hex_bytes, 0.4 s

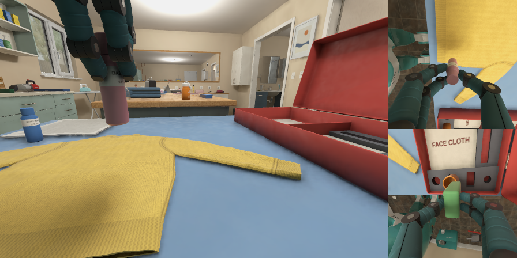R 388 -49 204, -18 98 -3, 97 18 13, 25, tips 0 -21 145, 12 21 146, -12 21 146. L -77 -23 164, 0 100 0, -14 0 99, 10, tips 0 17 145, 12 -16 146, -12 -4 145. Base. Head -8 15. Camera 146, 0 26 97, 100 0 0

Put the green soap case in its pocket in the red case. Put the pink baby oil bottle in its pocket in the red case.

8829B183A7B17F27F1EB8800800800800800800800800800800800800800800800FFF8008008008008008008008008008007FC800800800
